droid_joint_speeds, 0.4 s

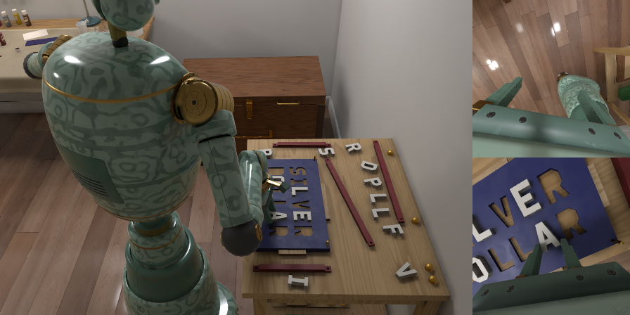R joints -33 33 -9 133 42 -112 -42, 184 -334 35, 8 -25 -97, -96 -28 0, 38. L joints 23 67 -46 108 87 -89 61, 349 383 73, 0 0 -100, 0 -100 0, 110. Torso joints 418. Base. Camera -609 -770 1055, 62 43 -65, 54 -84 -5

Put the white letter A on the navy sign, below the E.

[-0.01, 0.01, -0.01, -0.01, -0.02, 0.03, -0.01, 0.57, 0.00, 0.00, 0.00, 0.00, 0.00, 0.00, 0.00, 0.00, 0.000, 0.000, 0.000, 0.000]
